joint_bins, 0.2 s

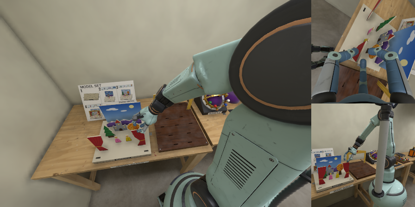R joints -1 3 133 52 42 -24, 368 139 211, 16 53 -84, 97 -26 2, 28, tips 0 -22 147, 19 11 146, -19 11 146. Torso joints 319. Base. Camera 43 178 700, 66 -28 -70, -39 -92 0

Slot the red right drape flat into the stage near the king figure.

127 136 132 138 119 114 34 128 129 127 128 128 128 128 128 128 128 128 128 128
